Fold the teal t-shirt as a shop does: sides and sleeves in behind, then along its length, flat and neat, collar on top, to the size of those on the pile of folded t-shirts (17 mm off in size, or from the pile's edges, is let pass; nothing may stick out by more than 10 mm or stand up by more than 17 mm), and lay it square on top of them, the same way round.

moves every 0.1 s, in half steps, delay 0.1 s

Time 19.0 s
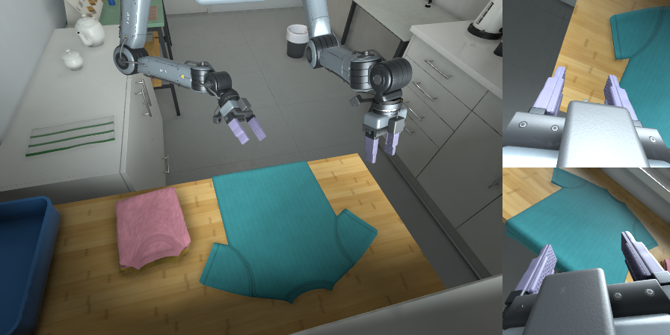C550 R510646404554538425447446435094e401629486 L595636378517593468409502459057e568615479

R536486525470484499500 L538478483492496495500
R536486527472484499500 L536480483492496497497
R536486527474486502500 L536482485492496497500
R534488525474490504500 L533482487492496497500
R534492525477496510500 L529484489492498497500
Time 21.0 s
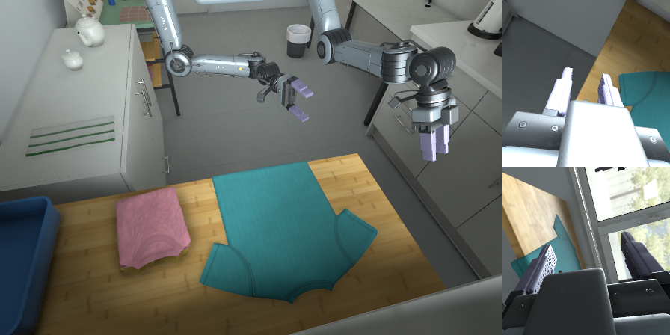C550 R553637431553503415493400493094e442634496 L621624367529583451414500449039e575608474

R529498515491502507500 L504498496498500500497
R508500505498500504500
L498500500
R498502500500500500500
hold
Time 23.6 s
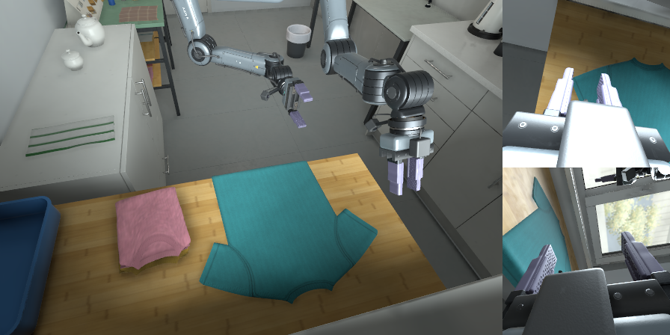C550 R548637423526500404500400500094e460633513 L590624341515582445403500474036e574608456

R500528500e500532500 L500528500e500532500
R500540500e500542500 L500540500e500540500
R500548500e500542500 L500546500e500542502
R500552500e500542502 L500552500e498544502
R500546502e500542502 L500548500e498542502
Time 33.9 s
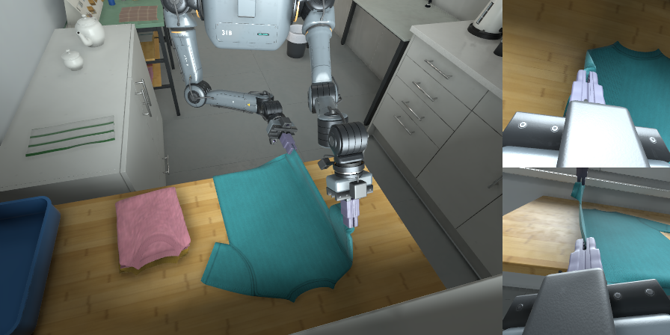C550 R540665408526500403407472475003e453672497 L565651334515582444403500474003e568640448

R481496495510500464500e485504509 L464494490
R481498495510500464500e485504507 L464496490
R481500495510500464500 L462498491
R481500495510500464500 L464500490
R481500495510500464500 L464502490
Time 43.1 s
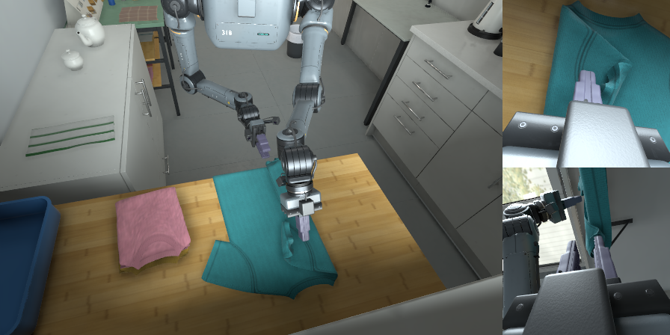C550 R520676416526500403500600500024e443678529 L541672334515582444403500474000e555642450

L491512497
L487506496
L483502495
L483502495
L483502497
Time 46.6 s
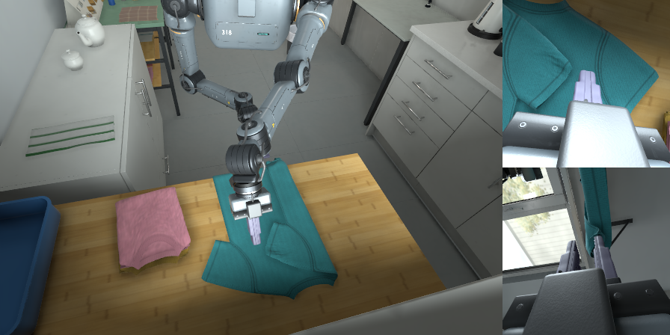C550 R520676416526500403500600500024e443678529 L508664329515582444403500474000e537617442

hold
hold
R488496502501502506500 L506496511497506496510
R477490506500504512500 L513490526493512495508
R471490507499504514500 L515492536491516496500
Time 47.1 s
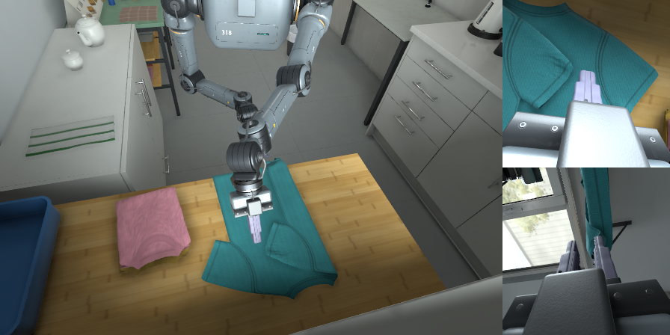C550 R518675416525501403497600500024e443678529 L509662330514581443403501477000e539621443

R471490507499504516500 L513490536491518496509
R468488502499504516500 L512488532491518496500
R467488500499504516500e477500496 L512488532491516494500
R467488500499504516500 L510490535491516494505
R467488500501504516500 L510490535491518496509
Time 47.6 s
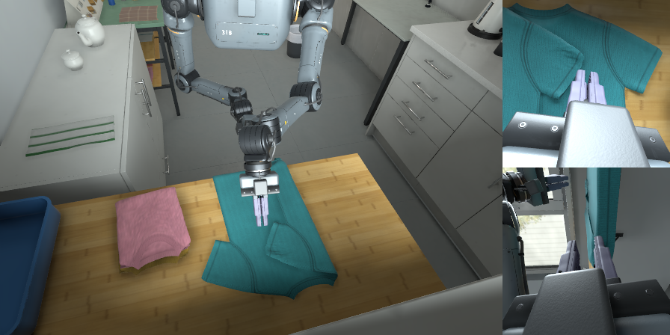C550 R510672417521504402481598500024e437677530 L512659340508575434400504493009e553641450

R465486498501504516500 L508492535491518496500
R463486497499504518500 L509492537491518494503
R460488495499506518500 L507492537491520494500
R459486495499506518500 L505492538489520494504
R457486496500504520500 L503492538489520494500e525534536
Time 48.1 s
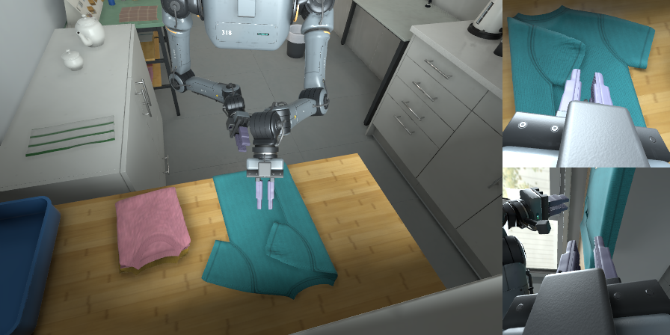C550 R500669416516507402465594501024e432677530 L514657351499568427401510510022e564652458

R456486492498504521500 L499494539489522494503e521534539
R453486490498506521500 L495494541489522494500e523532538
R452484490500506520500 L495494541488522492505e525528538
R449484489502506522500 L493496542486522492500e525524538
R447484487504504522500 L489498541484522491504e531522537
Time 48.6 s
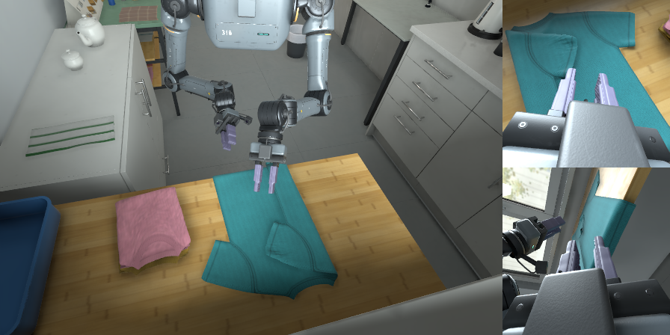C550 R487665414510509401447585502024e425676530 L514655362488560421406519529030e571661468

R445486486510502521500 L485498541482520489500e546512528
R442486480514502522503 L484498544480520489505e562500519
R438484475516502521500 L482500544477520488500e572492513
R435484469518502521500 L480504544475522488505e571486510
R431482466518502521500 L474506545475522488500
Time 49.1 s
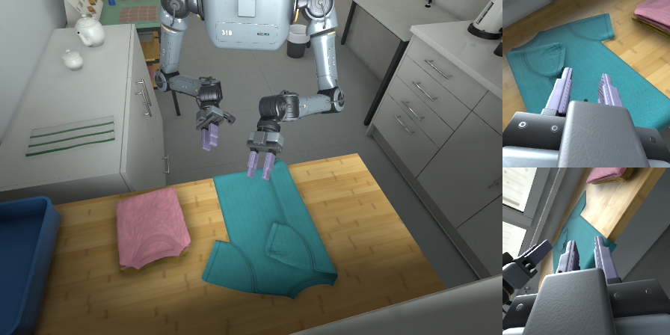C550 R471661409505522403431571512027e416674525 L509655374477545414416535541044e585663475

R430482462518502521500 L472506548476522488505
R429484458520502521500e459478451 L470508548476522488500
R429484456520502521500 L470510546475520488505
R429486456518502521500 L468510546476520488500
R431488456518502523503 L466510547476522488505
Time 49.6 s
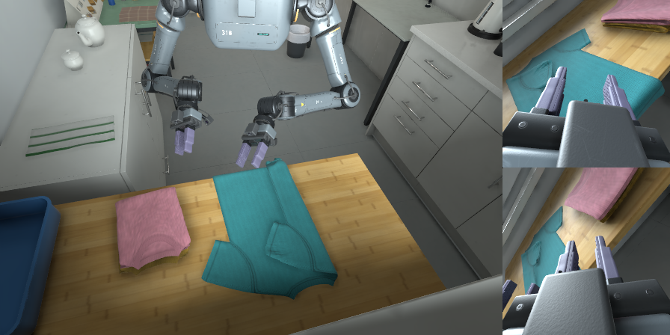C550 R451656397497539408418552525027e406669513 L501657387463528411431555547054e599659477

R435492457518502523500 L466512547475522486500
R440494458518502521500 L465512545475522486505
R444498461517500517500 L465514543476520488500
R449500463517498513504 L467514543476520488503
R453502464516498511500 L467514541479514485500
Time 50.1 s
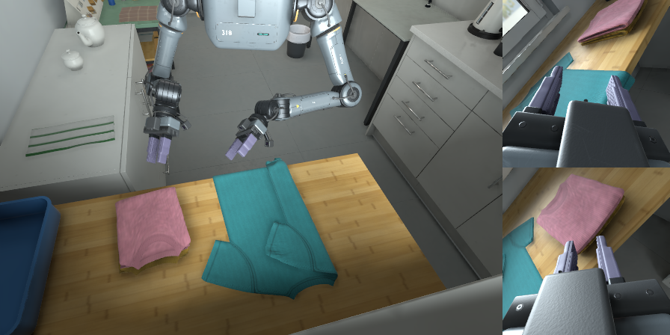C550 R434654386487553416411531533031e410669506 L492660400448513416448573544067e601659480

R455502463516498507500 L468514536483506485500
R455502463513498506500 L465514533485500484500
R457502465513498504500 L465516533487494482500
R459502465513498504500 L465516531489492482500
R463502466511498504503 L465518529489492482503e443524510
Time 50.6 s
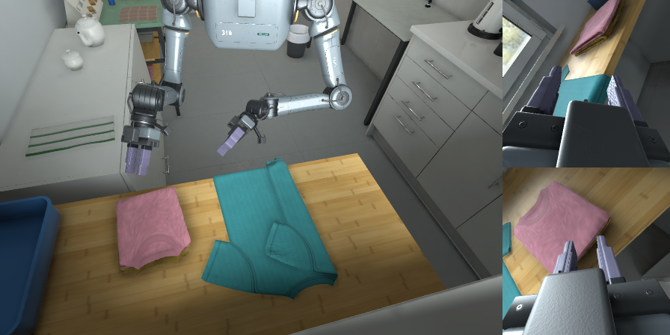C550 R422655376486563424408520534031e426671495 L483664410448509415462586532067e594664483

R465502466511498504500 L464518525489492484500e441522509
R468502467513496504500 L462518523489490484504
R468502467511496504500 L462516523489492484500
R468502469511498504500 L460516524489492486500
R472504468511498504500 L461518519491492485500
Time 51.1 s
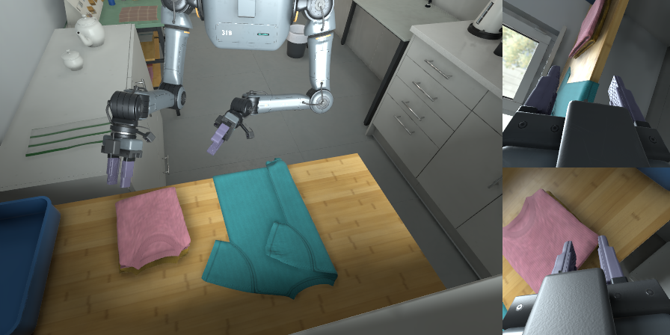C550 R412656366485571431407513533034e429665482 L472669417456507411474595520071e578671487

R472502468511498504500 L461518519491494485500
R474502470509500504500 L462516517491494485500
R479504471509498504503 L462516517492492487503
R479504473511498502500 L460518517492494487500
R479502473509498503500 L460518517492494487504
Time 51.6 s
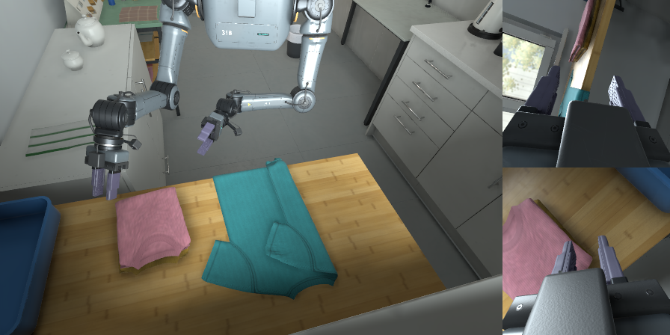C550 R406657358484577438406506532035e426657472 L462674422463504407486598510071e562674492

R481504473509498504500 L464516515492494487500
R483504475509498504500 L464514515492494487500
R489502484 L477510508e464492494
R495500495 L490504502e485484464
L502502500500500498500e495480448
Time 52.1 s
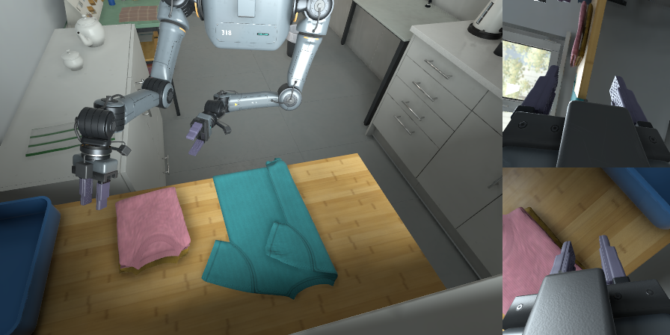C550 R401658352482580443405502531037e423650465 L453677425467501406495600503075e549673495

L502500500e494478446
Le490476447
R497500496502500500500 L492502501500498498500e481478461
R491502485506498501500 L479508506497496494500e464488494
R486502480507498503500 L473512509495496493500
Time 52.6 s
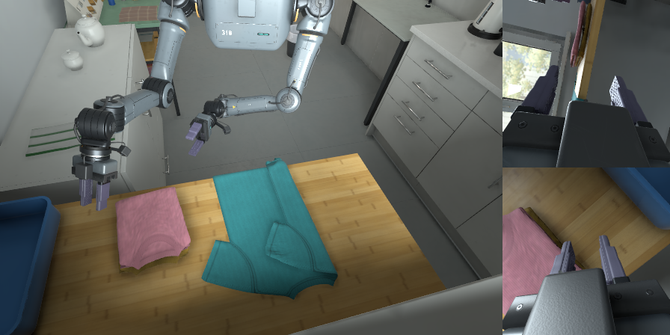C550 R401658351483581444405502531037e422649465 L452678425468501405497600502075e546667482

L481508508497498494500
hold
R504502499
hold
hold
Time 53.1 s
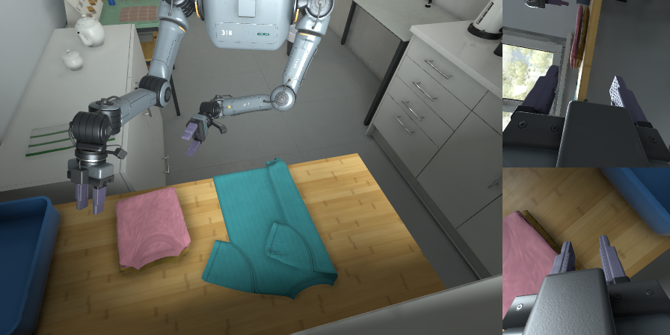C550 R400658349482582445405500531037e421646462 L449679426469500405500600500075e541667484

hold
hold
B500497506
B500492517
B500486530
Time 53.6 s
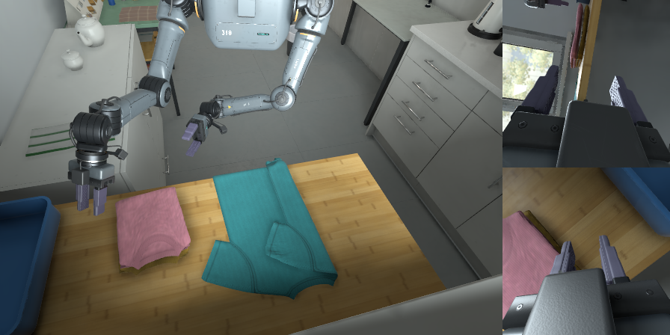C550 R401658348483582445404500529037e421646462 L450679426471500404500600500075e541667484

B501481543
B501476554
B501471563
B501469569
B502467573
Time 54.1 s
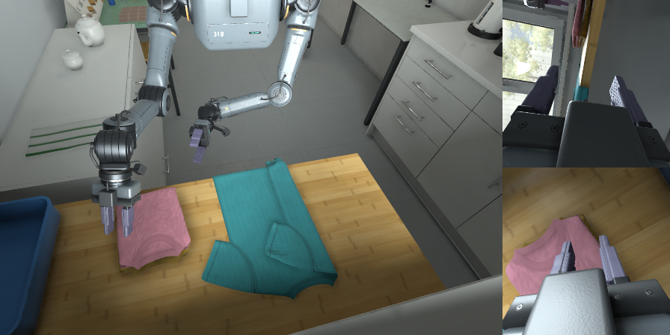C550 R426658331494582443401500510037e423646448 L459679417489500401500600500075e537667491

B502467573
B502468571
B502471566
B501474558
B501478548
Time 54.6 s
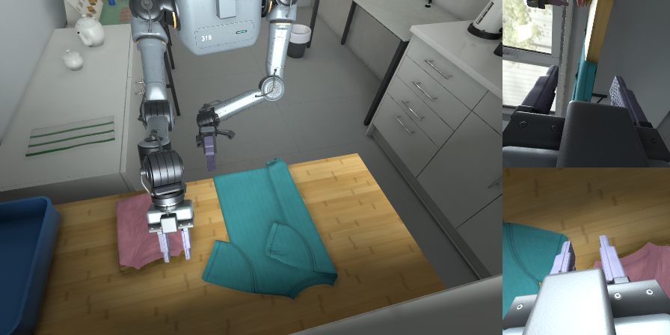C550 R465658316509582443401500484037e432646428 L474679408516500401500600500075e530667500

B501484536
B500490523
B500496510
hold
hold
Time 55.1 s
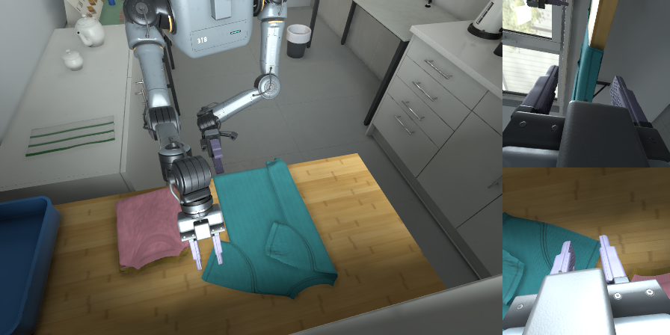C550 R480658313515582444403500474037e437646420 L480679405526500403500600500075e525667504

hold
hold
R500506500 L498500499
R500510500 L498500499
R500514500
R500516500
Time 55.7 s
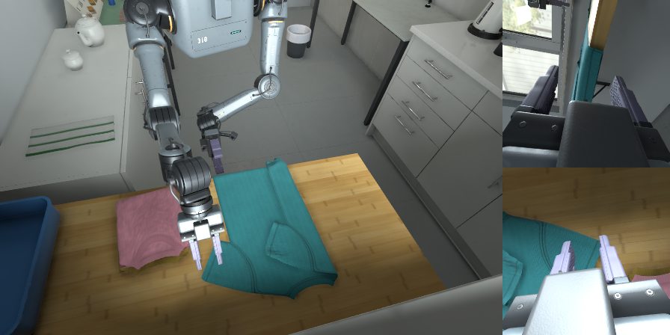C550 R480659314515582444403500474037e437646421 L480679405526500403500600500075e525667503

hold
hold
hold
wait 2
R500504500 L498500499500502500500
R500510500 L499500497500504500500e507506509
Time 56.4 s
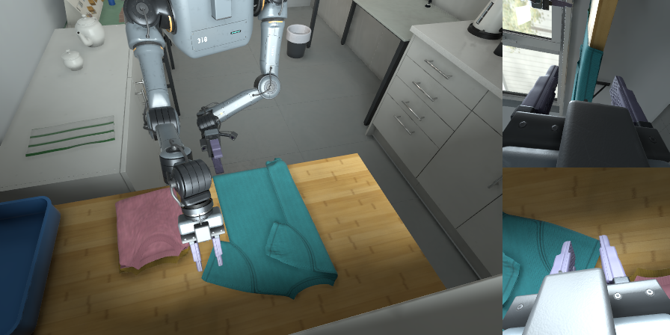C550 R480661314515582444403500474037e436647421 L480679405526500403500600500075e525667503

R502514501 L499500497500506500500e510508513
R502514501 L498500499500506500500e512506512
R500518500 L498498495500508500500e516504509
R501520498 L498498490500510500500e520504508
R501524498 L496498488500512500500e521502507
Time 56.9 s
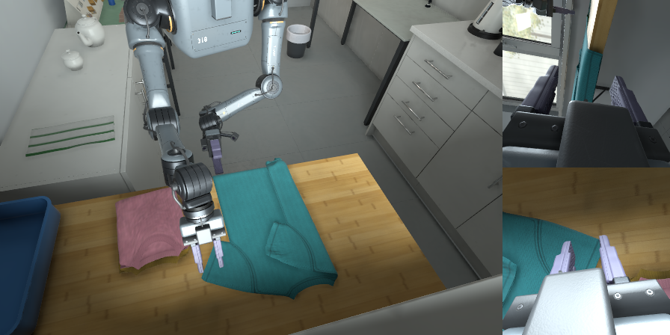C550 R480665314515582444403500474037e436648422 L479679404521500402500600500075e528668506

R500526500 L495500487500512500500e522502505
R500526500 L495500485500512500500e522498498
R502524501 L496500483498512499500
R503522499 L498498478
R503522499 L499500476500502500500
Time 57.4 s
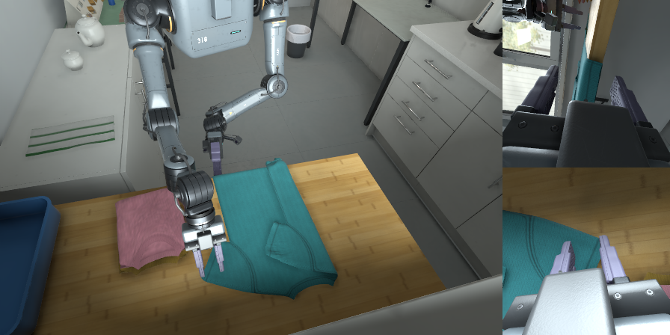C550 R480672313515582444403500474037e435649423 L478679401510500400500600500075e534668506

R500518500 L497500477
R497516501 L498500478
R500514500 L500500480
R503510499 L501500483
hold
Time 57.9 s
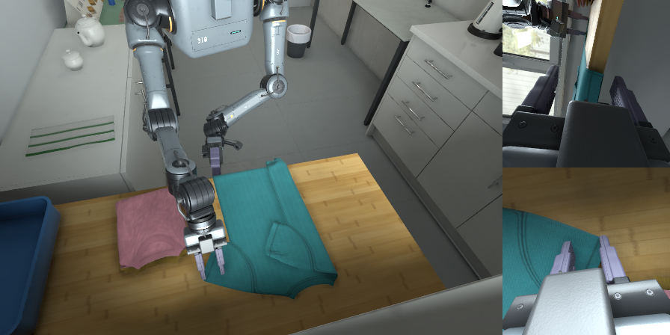C550 R481676313515582444403500474037e434650424 L477679394509500400500600500075e532666503

L501500498
hold
R499506502
R499506502503500499494 L499500502500500500491
hold
R501506503500500500490 L498500504500500500483
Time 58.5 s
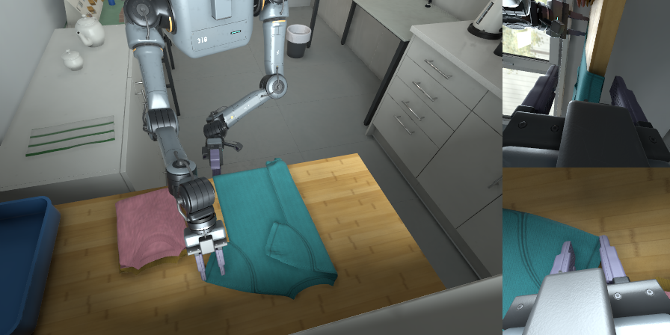C550 R481676313515582444403500474037e434650424 L478679393509500400500600500075e532666503

R503506503500500500490
R503506503502500501497 L501502503500500500490
R505506504
R506506502500500500495 L499500502500500500492
R507506503
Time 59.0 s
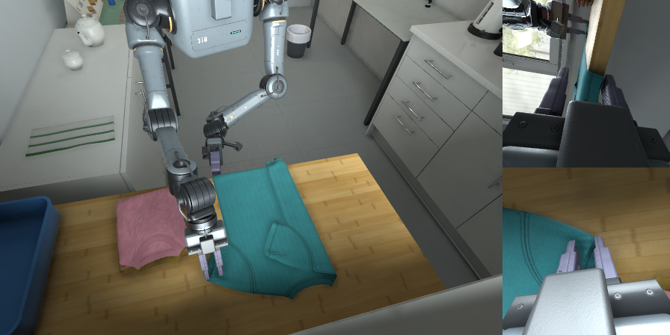C550 R481676313515582444403500474024e435650424 L478679393509500400500600500048e532666503

R505506504502500501496 L498500504500500500491
R505506504
R505506504501500498496 L501500503500500500491
R507506505
R507506505502500501494 L501502503500500500491
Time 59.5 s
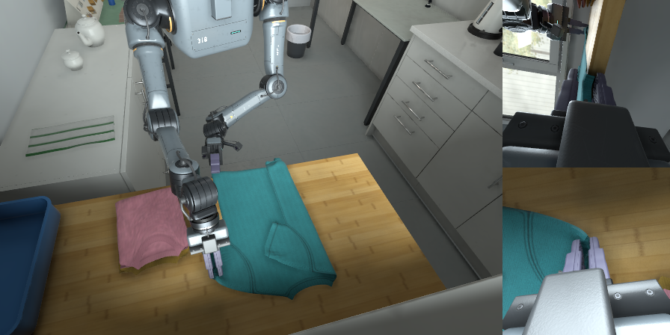C550 R483676313515582444403500474012e435650424 L477679394509500400500600500022e532666503

R507506503502500501494
R506506502 L501500503500500500493
R505506504 L499500502500500500493
R507506505 L499500502500500500495
hold
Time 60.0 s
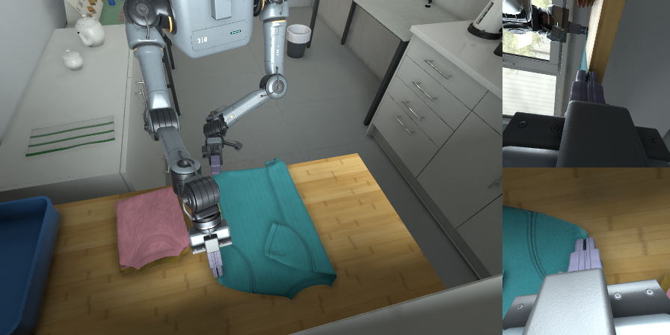C550 R484676314515582444403500474003e436650424 L477679394509500400500600499004e532666503

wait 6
L501502503
hold
L501500503
hold
hold
hold
R505498504 L501498503499500508500
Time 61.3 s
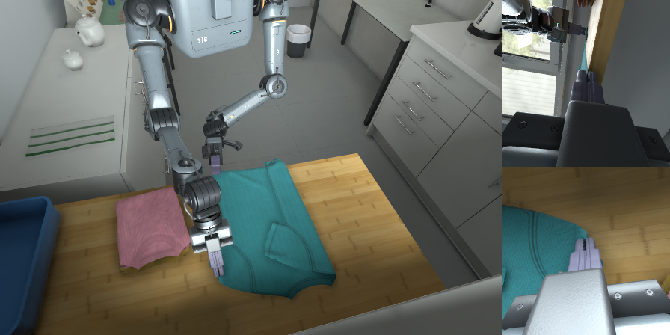C550 R484676314515582444403500474003e436650424 L477679394509499400500600499003e532666503

R509490504 L501494503497500518500
R512484503 L503492503494500524500
R510482502 L504490502493500523500
R510482502 L503490499493500523500
R512482503 L502492501494500524500
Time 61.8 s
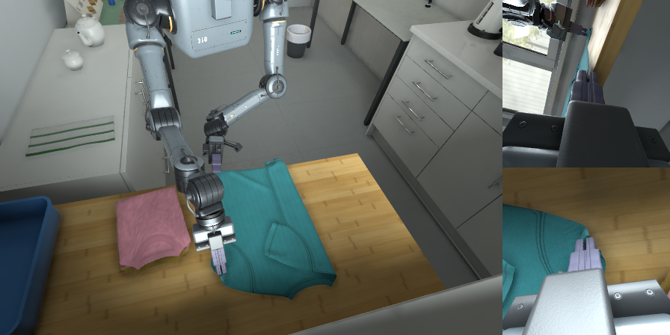C550 R486674315515582445403500474003e437649423 L478677395509497400485599496003e531667505

R512482503 L504492502494500524500
R511484505 L506490502493500523500e504500502
R513484505 L506490502492500525500
R514482504 L506490500494500526500
R514482504 L506490500493500527500
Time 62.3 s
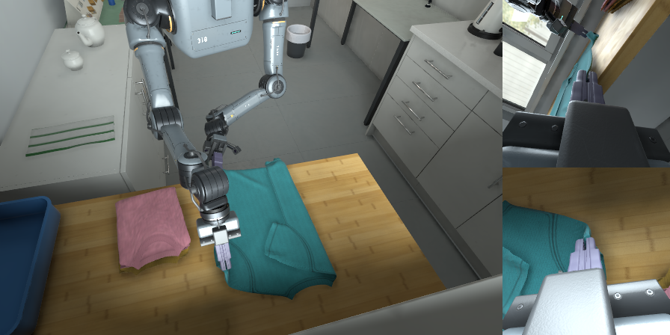C550 R489669316515582445403500474003e439647422 L479675395510493401463592490003e531668506

R514482504 L507492503493500527500
R516482504 L507492503493500527500
R518480503 L507490503492500529500
R520478504 L507490503492500529500
R519478506 L510490502491500531500
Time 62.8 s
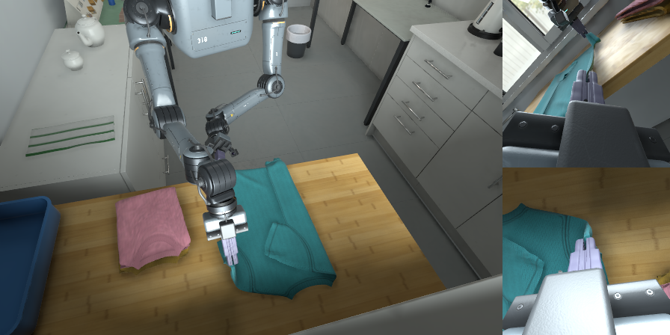C550 R494664317515582445403500474003e441645421 L481672395512489401440578484003e530669509

R521478507 L512490503491500531500
R524478506 L512490503491500531500
R526476506 L514490504491500533500
R526476506 L514490504491500533500e498502506
R526480506 L513492505491500533500
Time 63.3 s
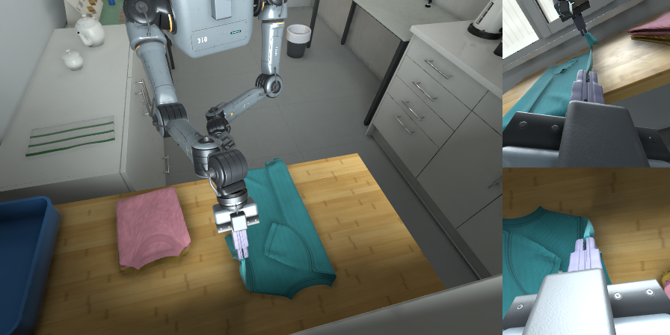C550 R500657318515582445403500474003e444642420 L484669396516485402420555478003e528671512

R526480506 L514492504490500535500
R525482508 L514492504489500537500
R525484508 L514492504491500537500
R526486506 L514494504492500536500
R526488506 L516496504490500535500
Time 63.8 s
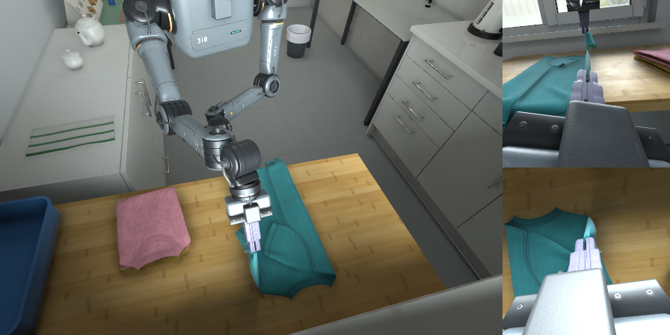C550 R507652320515582445403500474003e448638419 L488667397522483404406523475003e526672515

R526492506 L516498504489500537500
R526496506 L515500506491500537500e492504510
R526504506 L516500504492500536500
R526512506 L516504504490500535500
R523514507 L514504504489500537500
